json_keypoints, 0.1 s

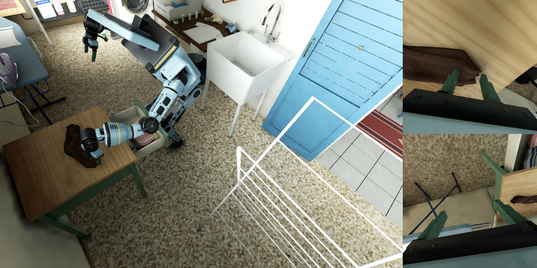R 406 -316 962, 41 0 -91, 0 100 0, 110. L 697 313 738, 17 1 -99, -32 95 -4, 48. Base. Camera 645 1052 1806, -43 -40 -81, -77 62 10
{"right": {"points": [356.7, -315.9, 1071.1, 406.4, -380.6, 961.6, 406.3, -250.6, 962.0]}, "left": {"points": [676.3, 311.1, 856.7, 686.0, 344.8, 737.0, 707.5, 280.6, 739.9]}, "base": [0.0, 0.0, 0.000]}

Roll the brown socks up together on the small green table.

{"right": {"points": [356.7, -316.1, 1071.0, 406.4, -380.7, 961.6, 406.3, -250.7, 962.0]}, "left": {"points": [676.6, 310.8, 855.9, 686.5, 344.4, 736.3, 708.0, 280.2, 739.2]}}
